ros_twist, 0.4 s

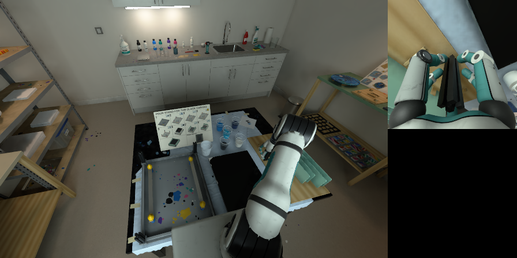R 505 -469 57, 0 0 -100, 100 0 0, 43, tips 0 -30 147, 28 -9 146, 18 24 146, -18 24 147, -28 -9 146. Base. Camera 23 165 915, 70 -16 -70, -23 -97 0

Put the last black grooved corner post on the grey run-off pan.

twist: {linear: {x: 0.000, y: -0.001, z: -0.003}, angular: {x: 0.00, y: 0.00, z: 0.00}}
gripper: {position: 0.036}
thumb: {thumb_x: 0.000, thumb_y: 0.013, thumb_z: 0.000}
index: {index_x: -0.012, index_y: 0.004, index_z: 0.000}
middle: {middle_x: -0.008, middle_y: -0.009, middle_z: 0.000}
ring: {ring_x: 0.006, ring_y: -0.010, ring_z: 0.001}
little: {little_x: 0.012, little_y: 0.004, little_z: 0.000}
cmd_vel: {linear: {x: 0.000, y: 0.000}, angular: {z: 0.000}}
